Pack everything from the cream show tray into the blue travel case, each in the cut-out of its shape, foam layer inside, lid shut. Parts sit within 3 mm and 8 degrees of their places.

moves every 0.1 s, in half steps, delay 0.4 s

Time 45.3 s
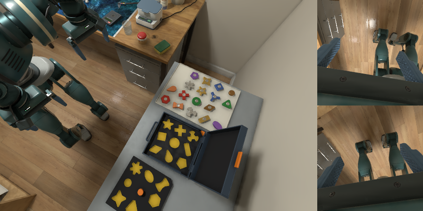C569 R404626288500600500436500424110e356585232 L440614353501600500435501424110e429562428

hold
R500494500 L500494500
R500480500e500482500 L500480500e500482500
R500464500e500464500 L500464500e500464500
R500454500e500454500 L500454500e500454500
R500452500e500454500 L500452500e498454500
R500456500e500456500 L500454500e498456500
R500466500e500464500 L500466500e502462500
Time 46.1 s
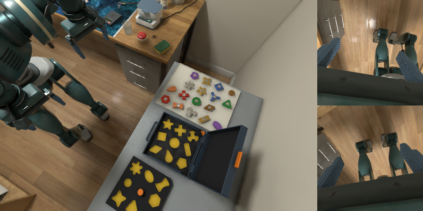C569 R404622288500600500436500424110e356583232 L440610353501600500435501424110e429561428

R500484500e500478498 L500484500e504476501
R500498500
hold
R500498500
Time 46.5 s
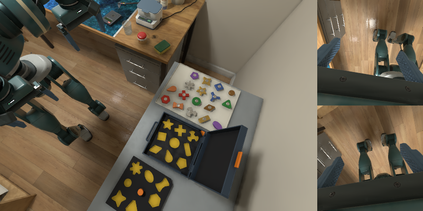C569 R404613288500600500436500424110e356573232 L440600354501600500435501424110e429551428

hold
hold
B502502498
B505506494
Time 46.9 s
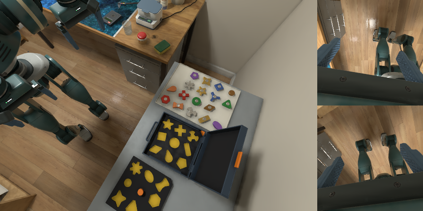C569 R404612288500600500436500424110e356570232 L440599353501600500435501424110e429548428

B509511489
B513517484
B517521479
B520525475
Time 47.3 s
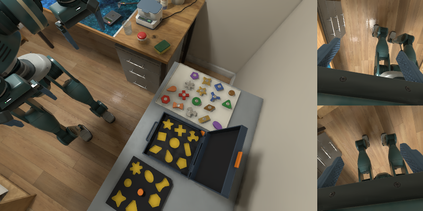C569 R404611288500600500435500424110e356570232 L441599353501600500435501424110e430548427

B523528471
B526531469
B528533467
B529535465
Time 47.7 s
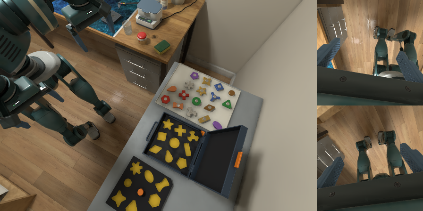C569 R411611286500600500431500427110e359570233 L451599349501600500431501428110e442548425

B530535464
B530535464
B529534465
B527533467
